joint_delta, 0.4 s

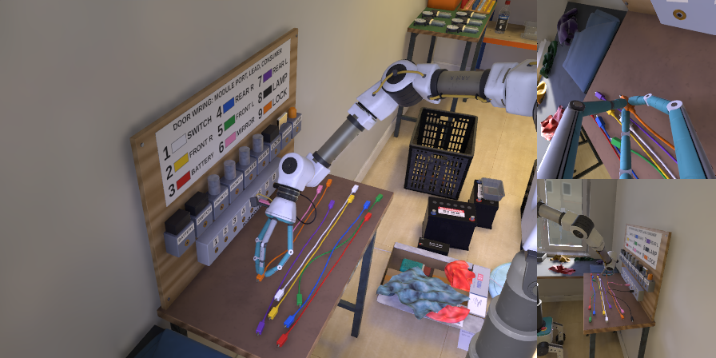R joints 77 29 -129 67 -12 29 -104, 616 4 64, 8 67 -74, -9 -74 -67, 7, tips 0 -6 197, 10 5 199, -12 5 199. Torso joints 485. Base. Camera 268 869 1025, 29 -76 -58, -93 -36 0

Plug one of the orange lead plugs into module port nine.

R572653481719475313615508t500513495i473487487m527488488 B500500500
